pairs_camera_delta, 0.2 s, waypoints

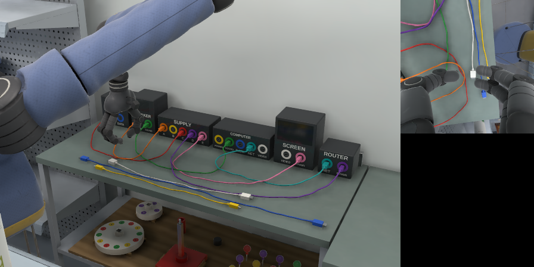R -255 18 1682, 2 90 43, -71 32 -63, 31, tips 0 -27 158, 15 26 160, -15 26 160. Base. Camera 824, -2 -91 -42

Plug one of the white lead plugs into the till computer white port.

position x=-32 y=+30 z=+24 rotation rx=-0.3 ry=-5.3 rz=-2.4 thumb thumb_x=+0 thumb_y=+0 thumb_z=+1 index index_x=+0 index_y=+0 index_z=+0 middle middle_x=+0 middle_y=+1 middle_z=+0 | base forward=+0 left=+0 turn_left=+0.0
